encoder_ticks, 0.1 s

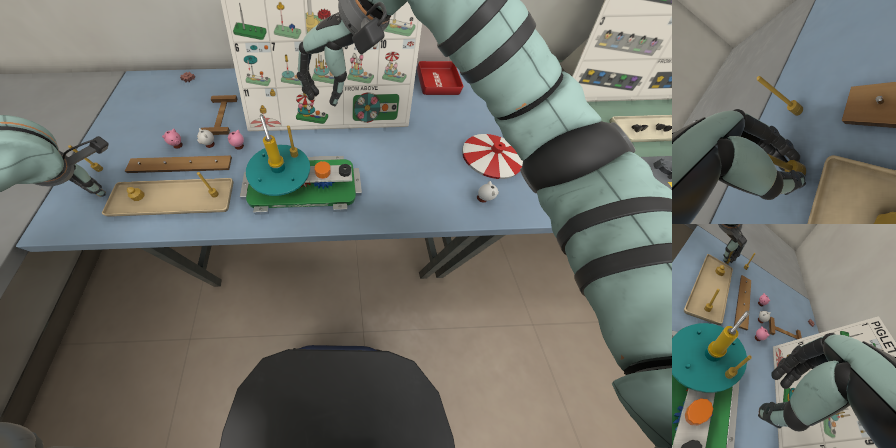R joints 91 30 -35 86 104 -103 38, 579 31 195, -3 2 -100, 51 86 1, 26, tips 12 20 105, 20 59 105, 5 59 105. L joints 35 93 -31 103 77 -89 118, 514 531 18, 1 0 -100, -51 -86 0, 10, tips 13 -28 105, 20 -50 106, 5 -51 105. Torso joints 135. Base. Head 1 46. Camera 213 3 441, 47 1 -88, 2 -100 0
3078,2388,1649,3021,3232,874,2477,26,12,20,105,20,59,105,5,59,105,2451,3102,1695,3221,2924,1040,3392,10,13,-28,105,20,-50,106,5,-51,105,135,0,0,2048,2059,2572

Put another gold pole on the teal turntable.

3078,2389,1649,3022,3232,874,2477,26,12,20,105,20,59,105,5,59,105,2458,3117,1702,3228,2947,1030,3389,0,14,-38,102,19,-44,104,5,-48,104,135,0,0,2048,2059,2571
